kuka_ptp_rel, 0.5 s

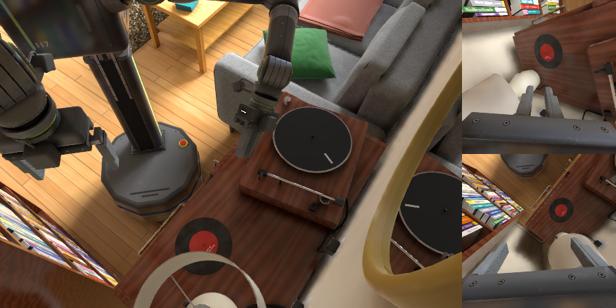R joints 112 -12 14 -155 115 -142, 604 116 534, 0 0 -100, 0 100 0, 110. L joints -7 78 111 95 -47 40, 478 417 281, 54 -43 -72, -27 72 -64, 20. Torso joints 780. Camera 888 339 998, -50 5 -87, 15 99 -2

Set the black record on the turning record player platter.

R: PTP_REL {A1 0.01, A2 -0.05, A3 0.02, A4 0.00, A5 0.01, A6 0.04}
L: PTP_REL {A1 4.99, A2 -27.83, A3 -3.48, A4 -28.61, A5 -1.72, A6 15.53}
